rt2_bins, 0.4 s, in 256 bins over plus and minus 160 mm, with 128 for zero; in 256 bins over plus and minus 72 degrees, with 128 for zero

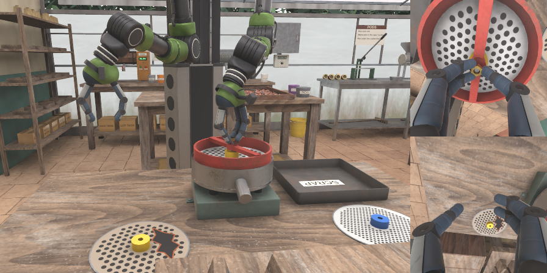R 196 -513 1032, 0 0 -100, 27 96 0, 50, tips 0 -34 146, 12 33 147, -12 33 147. L 404 -232 972, 1 5 -100, -1 -100 -5, 7, tips 0 12 145, 12 -13 146, -12 -11 146. Base. Camera 1016 -774 1189, -78 57 -26, 59 81 0

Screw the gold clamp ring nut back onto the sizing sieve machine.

0 128 128 128 128 128 128 154 128 128 128 128 128 128 128 128 128 128 128 128 128 128 118 255 128 128 128 128 128 128 128 128 128 128 128 128
